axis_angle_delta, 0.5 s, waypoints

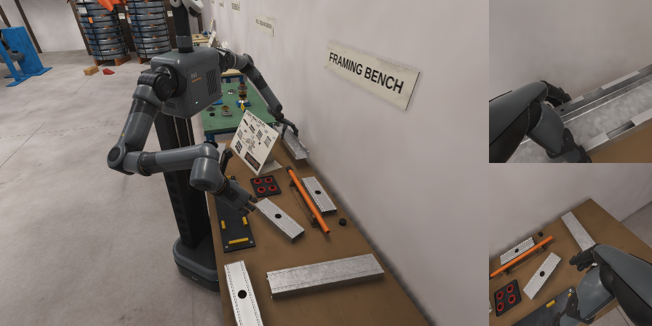R 473 -320 409, -38 68 -63, 85 -1 -53, 96, tips 17 -13 122, 29 106 123, 6 107 125, -18 107 121. L 335 601 132, 19 -30 -93, -77 -64 5, 86, tips 16 4 124, 28 -98 125, 6 -98 125, -17 -98 121. Base. Camera 809 -873 984, -40 71 -57, 88 47 -3

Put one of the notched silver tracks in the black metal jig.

right position: 0.0 -0.1 0.0; rotation: -0.02 -0.95 0.32 0.1; thumb: 0.0 0.0 0.0; index: 0.0 0.0 0.0; middle: 0.0 0.0 0.0; ring: 0.0 0.0 0.0
left position: 3.4 -5.5 9.9; rotation: 0.20 -0.90 -0.40 16.4; gripper: 7.1; thumb: 0.4 -4.4 -0.1; index: -0.2 2.5 0.1; middle: 0.0 1.6 0.0; ring: 0.0 0.8 0.1
base: 0.0 0.0 0.0
